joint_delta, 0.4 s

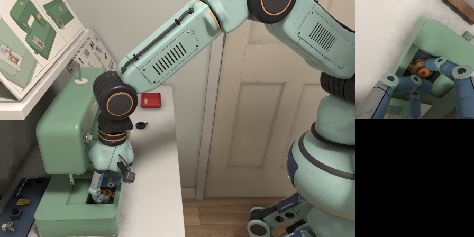R joints -36 45 75 -9 47 22, 499 369 79, 11 4 -99, 94 33 12, 31, tips 0 19 122, 22 13 146, -21 13 146. Torso joints 260. Base. Camera 226 794 576, 22 -83 -52, -96 -29 5

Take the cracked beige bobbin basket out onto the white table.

R500500500500500500507t500500499i503502500m495502500 B500500500
